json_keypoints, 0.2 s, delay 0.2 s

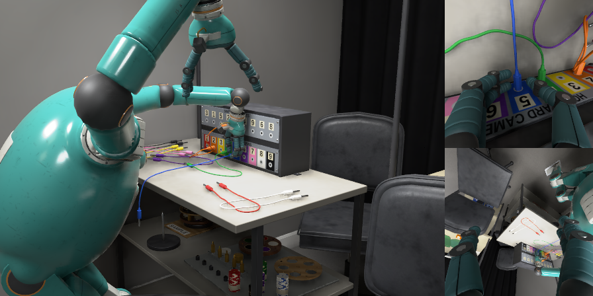R 280 -402 392, 25 25 -94, -83 55 -7, 126, tips 0 -75 146, 12 74 147, -12 74 147. L 577 378 50, -3 31 -95, -20 93 31, 24, tips 0 21 145, 12 -20 146, -12 -20 146. Base. Camera -17 -1315 490, 30 92 -23, 95 -31 0
{"right": {"points": [250.7, -431.7, 504.8, 340.7, -442.7, 397.5, 219.6, -361.7, 387.1], "thumb": [0.0, -74.9, 145.6], "index": [11.5, 73.6, 146.7], "middle": [-11.5, 73.6, 146.7]}, "left": {"points": [580.5, 340.6, 164.5, 573.0, 398.3, 57.3, 581.9, 357.4, 43.7], "thumb": [0.0, 21.1, 145.1], "index": [11.5, -20.1, 146.2], "middle": [-11.5, -20.0, 146.1]}, "base": [0.0, 0.0, 0.000]}

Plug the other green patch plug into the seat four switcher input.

{"right": {"points": [250.6, -431.7, 504.8, 340.6, -442.8, 397.5, 219.5, -361.8, 387.0]}, "left": {"points": [552.1, 332.4, 211.2, 536.4, 385.3, 102.2, 552.6, 344.4, 89.6], "thumb": [0.0, 21.8, 145.1], "index": [11.5, -21.1, 146.2], "middle": [-11.5, -21.1, 146.0]}}
